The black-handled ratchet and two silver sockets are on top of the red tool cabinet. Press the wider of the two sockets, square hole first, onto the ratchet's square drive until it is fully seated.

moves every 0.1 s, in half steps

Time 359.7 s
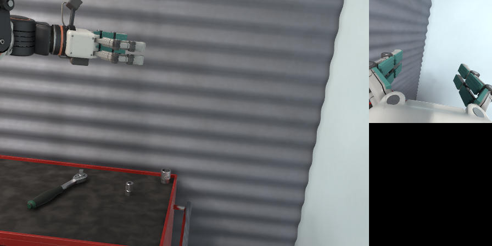C517 R473532482590507544544503410120e379471358

R498498496
R498502496e500506500
R500516496e500518500
R500532496e500532502
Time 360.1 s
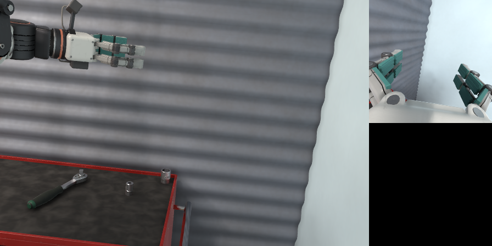C517 R473535482590507544544503410120e379473359

R500544496e502538506
R498548496e503538508
R498540496e502538502
R498534498e500540498
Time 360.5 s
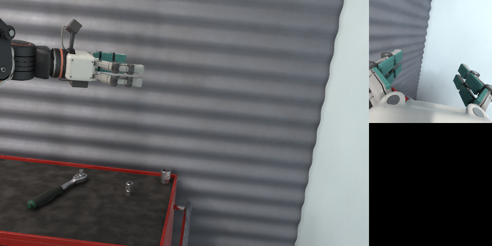C517 R473545482590507544544503410120e380481360

R500532496e498542496
R500522496e495542488
hold
hold
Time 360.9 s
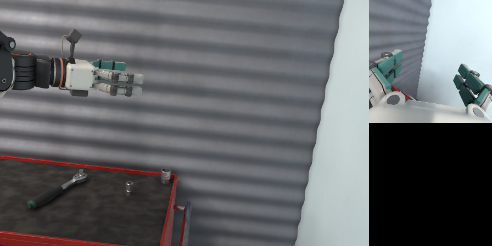C517 R473549482590507544544503410120e379489358

hold
hold
hold
R503516512500500504500
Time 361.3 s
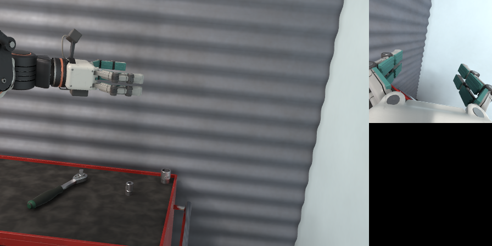C517 R473549483590507544544503410120e379488358

R507534533497500508500
R512550551493500510500
R515560559493500512500
R515564565493500515500
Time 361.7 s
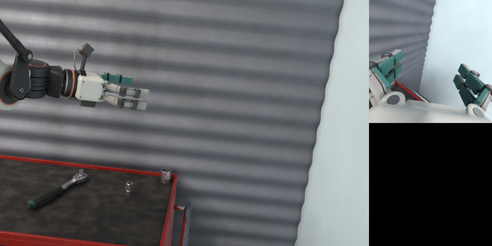C517 R476562495589516543543503410120e386485376

R515566565491500515493
R515566563491500515500
R515566565493500515484
R515566565493500515500
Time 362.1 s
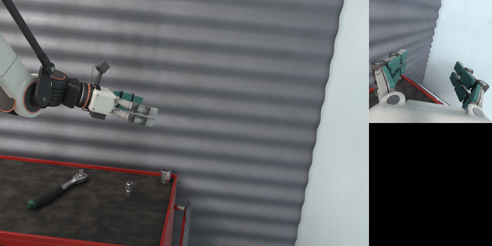C517 R480577510587527541543502410104e395485400

R515566565493500517488
R515566565493500517500
R515564565491500515489
R515564563491500515500
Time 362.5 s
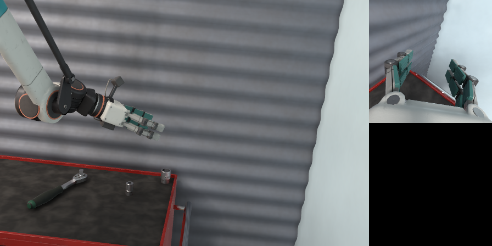C517 R484593526583540539542501409085e402490419

R515566563493500515490
R515566563493500515500
R515564565493500515489
R513564565493500515500
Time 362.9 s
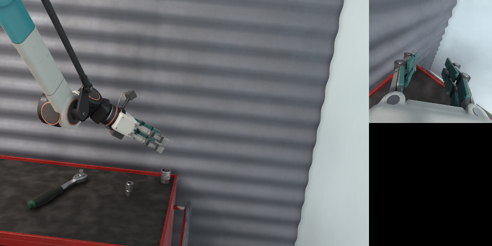C517 R487608541578551536541501409065e408499436

R513562563493500513496
R514556557493498513500
R512550549495498512500
R509538539497500510500
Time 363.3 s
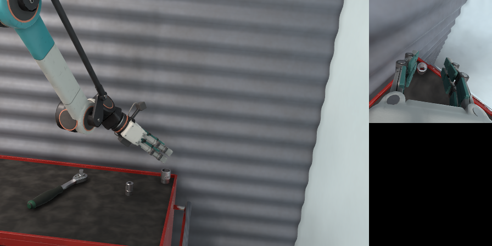C517 R490621554573559534541500409063e413509449

R506528529497500508500
R503514514
hold
hold
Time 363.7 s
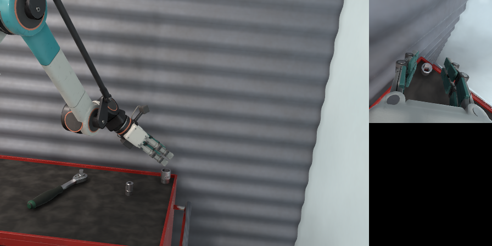C517 R491624557572561533541500409063e415512453

hold
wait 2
R500496496
R500494494
hold
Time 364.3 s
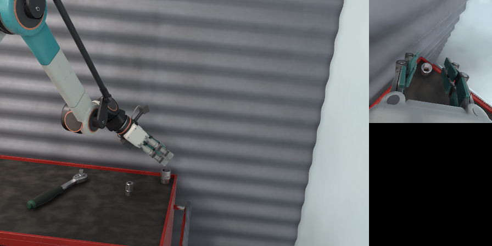C517 R491624557572561533541500409063e415512453

hold
hold
R506514502500506500490
R510534507500510500484
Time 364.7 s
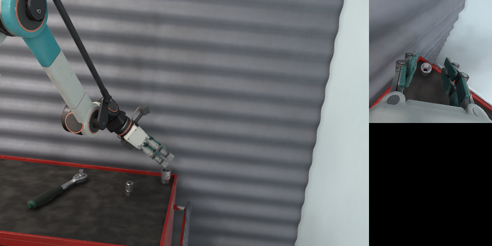C517 R492626557573561531539500408063e415513454

R513550511498512500500
R513554509498512500500
R510550505500508500500
R504542500500504502500
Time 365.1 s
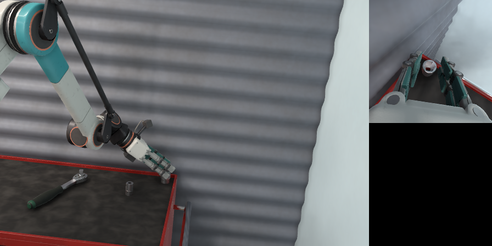C517 R494637560575561525532499405047e418523462

R502532498500502502500
R500522498
R500510498
hold
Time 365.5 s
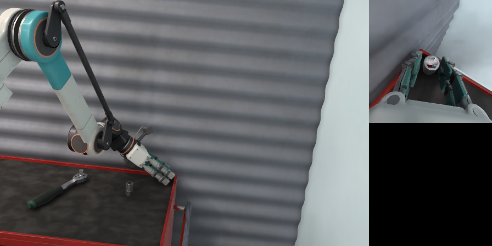C517 R495643560575562525532500405047e419527465

hold
R500496498500500500460
R500496498500500500460
R498498498500500500460
hold
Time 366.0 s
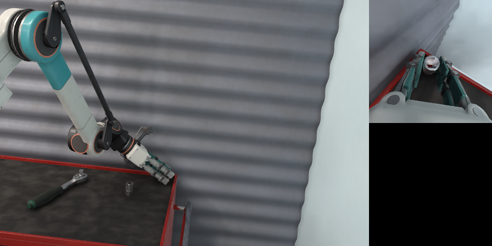C517 R495643560575562524532499405033e419527465

R500496496502500500464
hold
R500492496
R498470498500502500500
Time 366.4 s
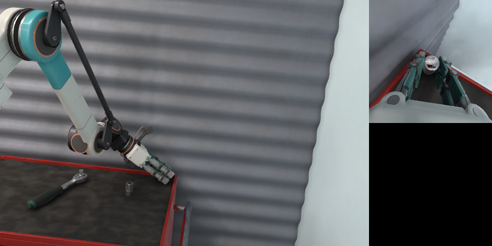C517 R495642560575562525531500405033e419527465

R494442498
R480420494500504500500
R463416491500506498500
R435442487500506498500
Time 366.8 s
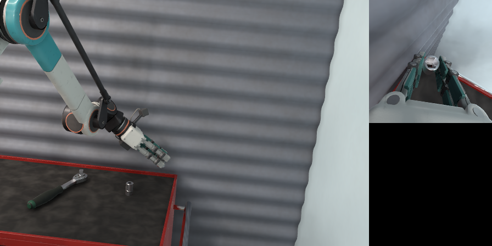C517 R490628559575562522529500404033e414518459

R409474483500508498500
R395492482500510498500
R393498482500510500500
R395500480500508502500
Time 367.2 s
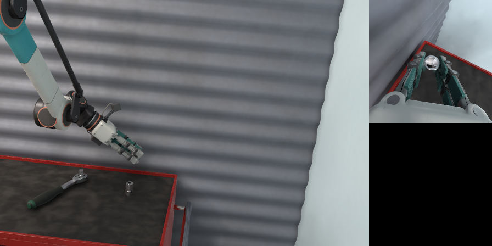C517 R466625556577562517522500402033e403513457

R395502480500508500500
R395502480498510500500
R399502482498510500500
R411500485500508500500
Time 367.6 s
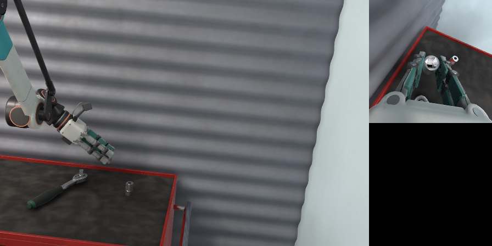C517 R443626552578561512516499401033e393512457

R425500484500506502500
R441500485500506502500
R455500490
R474500496500502500500
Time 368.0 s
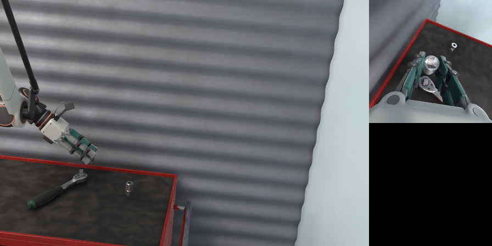C517 R431627550578562509512499401033e387512457

hold
hold
R500496496
hold
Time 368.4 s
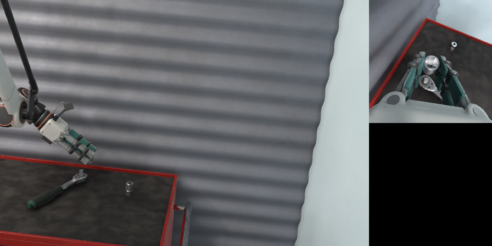C517 R431627550578562509512499401033e386513457

hold
R483510493500496500500
R469522490500492500500
R471524492
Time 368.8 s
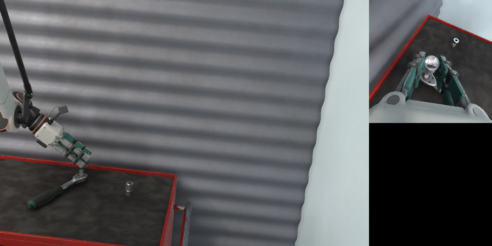C517 R426630549578562512516499401033e384513458

R484522495500498500500
R496512498
hold
R498496496
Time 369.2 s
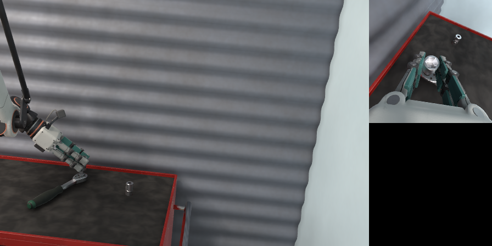C517 R425633549578562512516499401033e383515460

R498496496
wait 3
R500498498
R500500498
R500502496
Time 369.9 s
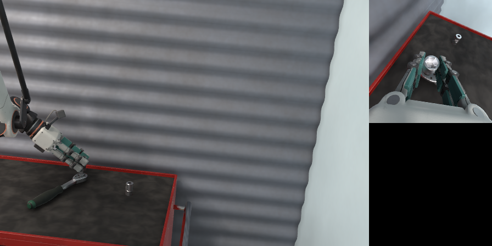C517 R425633549578562512516499401033e383515460

R498502496
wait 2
R500500496
R498500496
R498500498
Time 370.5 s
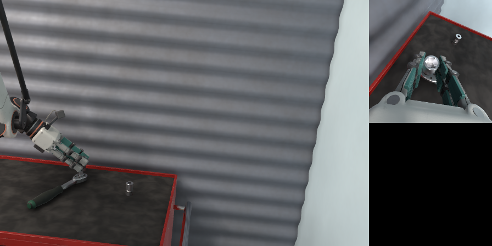C517 R425633549578561512516499401033e383515460

R500502498
R502500498
R502500496
hold
R500502494
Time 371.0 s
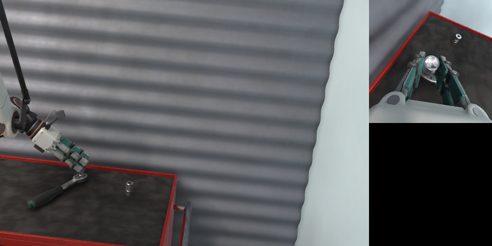C517 R425633549578561512516499401033e383515460

hold
R498500496
R496500496500500502500
R496500496
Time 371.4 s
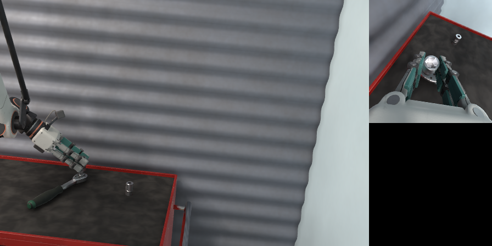C517 R425633549578561513516500401033e383515460

R496500498
R498500500
R498502502
hold
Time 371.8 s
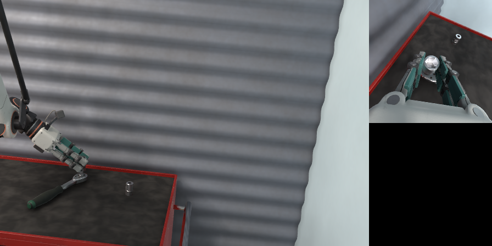C517 R425633549578561512516499401033e383516460

R500500504
R502500504
R504502502
R506502498
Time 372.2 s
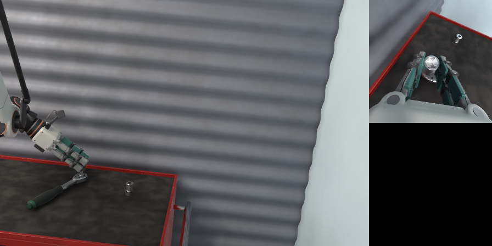C517 R425633550578562512516499401033e383516460

R506502494
R507500492
R507502492
R507502490
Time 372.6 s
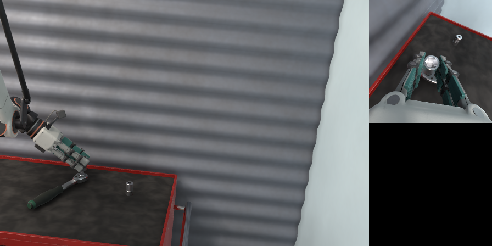C517 R426633549578562513517500401033e384515460

R503502490
R499502490
R497500492
R498498494
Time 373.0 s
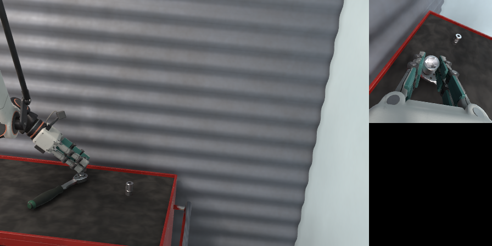C517 R426634548578562513516500401033e384515460

R500496496
R500498496
R500500496
R500502498
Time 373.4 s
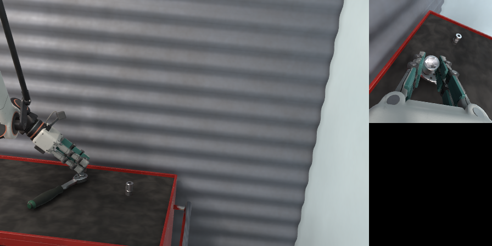C517 R426634548578562513516500401033e384515460

R500502498500500500500
R500502496
R500502496
R500504496
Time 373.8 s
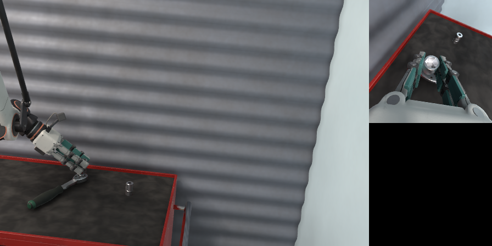C517 R426635548577562513517500401033e384516461

R500504498
R500502498502500500500
R500502498
R500502496
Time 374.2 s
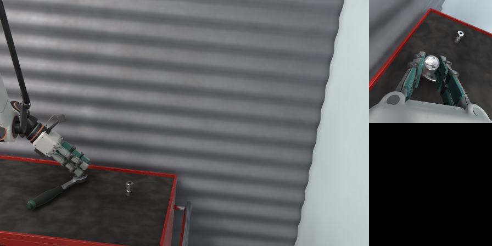C517 R426637548577562513517501401033e384517461

R500502498
R500504498
hold
R502504496
R500504498
hold
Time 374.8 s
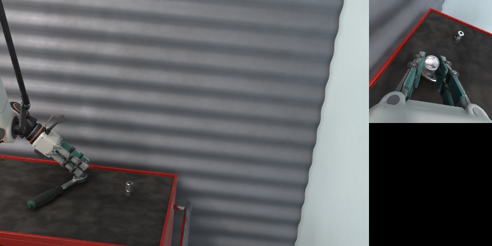C517 R425637549578561514517501401033e383517462

R500504498500500500500
hold
R500496498
hold
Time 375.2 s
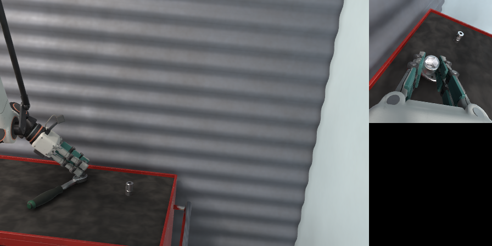C517 R425637549578561513517500401033e383517462

hold
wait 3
R500492496
R500490496
R498490496
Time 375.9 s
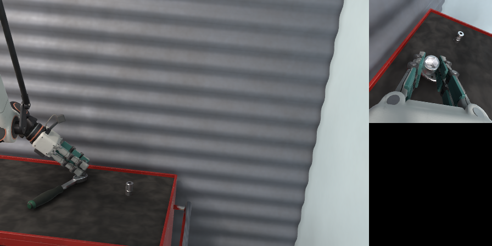C517 R426637549578561514517501401033e383517461

R498490498
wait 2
R500496496
hold
R498498496
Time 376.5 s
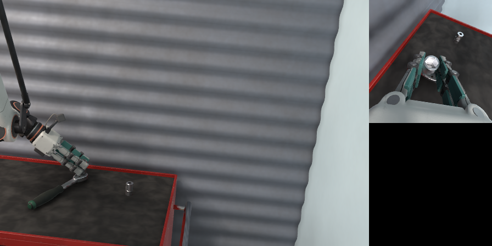C517 R426636549578561514517501401033e383517461

R498500496
R498500496
R500500498500500498521
R500500498
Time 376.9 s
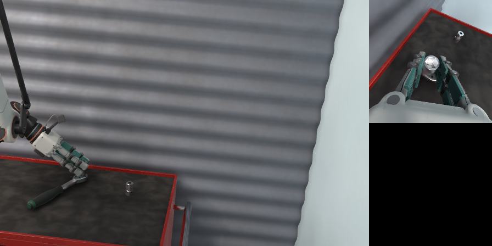C517 R425637549578561513517500401033e383517462

hold
R500498498502500500500
hold
hold
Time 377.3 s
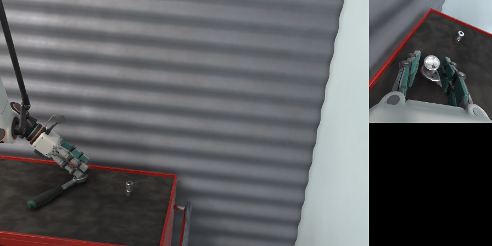C517 R425637549578561513517500401054e383518462

R496492496500500500515
R483476493
R467458491500500500530
R455442488
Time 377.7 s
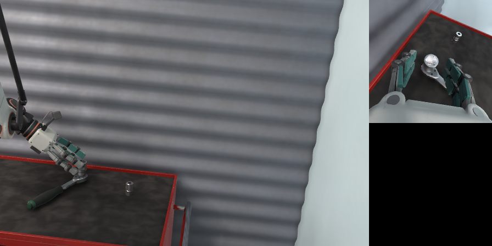C517 R422633548578561513517500401080e382515459

R451434488502500500540
R457438489502500500525
R469448492
R484468497
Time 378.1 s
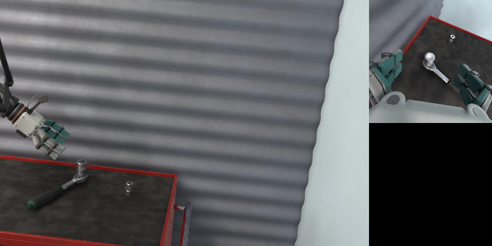C517 R412620546578561514517501401120e379507451

R496488498
hold
hold
hold
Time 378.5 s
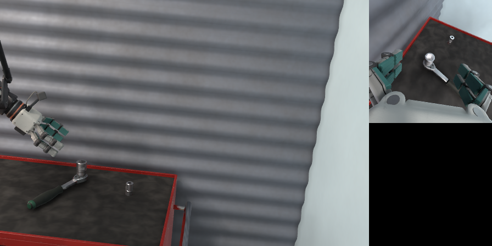C517 R412619546578561514517501401120e378507450

hold
hold
hold
hold
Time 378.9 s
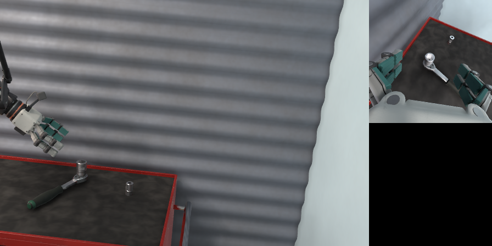C517 R412619546578561514517501401120e378507450

hold
hold
hold
hold
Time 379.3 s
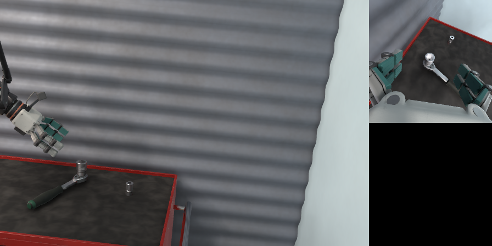C517 R412619546578561514517501401120e378507450

done
